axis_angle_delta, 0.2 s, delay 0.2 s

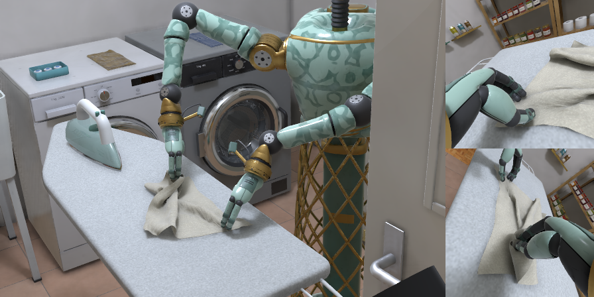R 320 -363 918, 0 0 -100, 96 29 0, 0, tips 13 53 98, 15 59 106, 2 54 104. L 468 -184 893, 12 -38 -92, -99 -7 -10, 24, tips 14 -22 104, 18 -59 105, 4 -59 105. Camera 1613 223 1642, -85 -30 -42, -31 95 -6

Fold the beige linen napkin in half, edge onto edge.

right position: -1.2 0.5 -0.2; rotation: 0.04 0.01 -1.00 4.9; thumb: 0.3 1.4 -0.9; index: 0.1 -2.4 -0.8; middle: 0.1 -0.5 -0.2
left position: 0.0 0.0 -0.3; rotation: -0.29 0.89 0.36 0.2; gripper: 2.6; thumb: -0.1 0.2 0.0; index: 0.0 0.0 0.0; middle: 0.0 0.1 0.0
